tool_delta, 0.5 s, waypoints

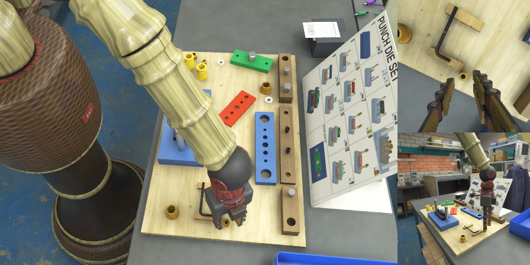R 26 848 294, 0 100 0, 91 0 41, 34. Base. Camera 1774, -5 84 54, 100 5 0

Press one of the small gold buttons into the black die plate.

R502500514500500500473 B500500500
